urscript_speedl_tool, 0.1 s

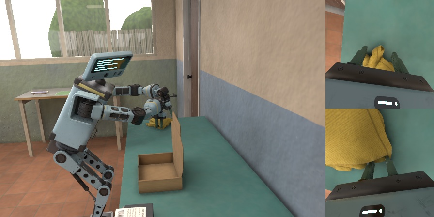R -51 675 1870, -1 100 0, 80 0 -60, 32. L 58 611 1996, 34 94 4, 10 1 -99, 69. Base. Camera 693, -1 27 96, 100 3 0

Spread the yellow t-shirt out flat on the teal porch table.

speedl(in_tool([0.001, -0.001, 0.017, 0.00, 0.00, 0.00]), a=5) # right
rq_move(181) # right
speedl(in_tool([0.000, 0.000, 0.000, 0.00, 0.00, 0.00]), a=5) # left
rq_move(95) # left
set_base([0.000, 0.000, 0.00])
